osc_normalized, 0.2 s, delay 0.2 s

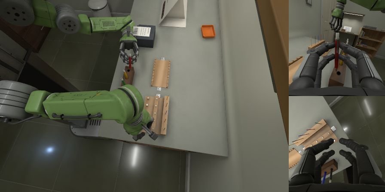R 520 -218 163, 11 -8 -99, -62 -79 0, 12, tips 18 -15 146, 18 14 147, -18 14 147, -18 -14 147. L 436 126 147, 18 -98 0, -97 -17 15, 6, tips 18 11 146, 18 -11 146, -18 -11 146, -18 11 147. Base. Camera 561 -295 716, -7 37 -93, 100 6 -5

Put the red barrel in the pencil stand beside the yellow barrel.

[0.000, 0.000, 0.000, 0.000, 0.000, 0.000, 0.80, 0.000, 0.000, 0.000, 0.000, 0.000, 0.000, 0.000, 0.000, 0.000, 0.000, 0.000, 0.000, 0.000, 0.000, 0.000, 0.000, 0.000, 0.000, 1.00, 0.000, 0.000, 0.000, 0.000, 0.000, 0.000, 0.000, 0.000, 0.000, 0.000, 0.000, 0.000, 0.000, 0.000, 0.000]
